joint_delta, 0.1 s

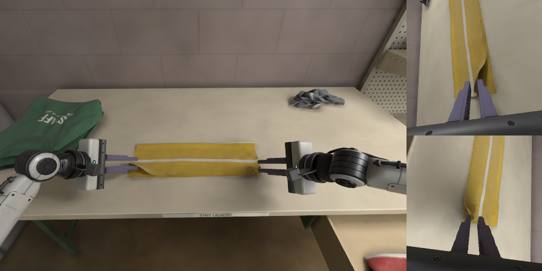R joints 77 59 -102 106 48 -28 -29, 576 -191 856, 62 39 -68, 74 2 68, 16. L joints 19 35 -12 100 55 -63 -84, 588 229 855, 61 -44 -66, -74 -2 -67, 16. Torso joints 357. Base. Head 0 40. Camera 155 0 1336, 77 0 -64, 0 -100 0

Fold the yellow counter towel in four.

R516528500533515488490500 L488520516531513486512500 B500500500 E500500
